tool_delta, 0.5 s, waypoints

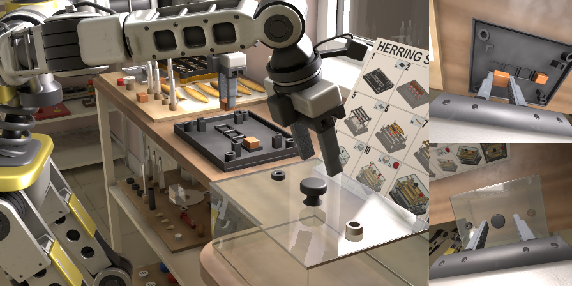R 134 336 783, 28 95 13, 44 0 -90, 55. L 17 449 1410, 0 100 0, 43 0 -90, 31. Base. Camera 539, -1 37 93, 100 3 0

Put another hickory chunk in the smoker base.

R500500500 L497577540499500500470 B500500500
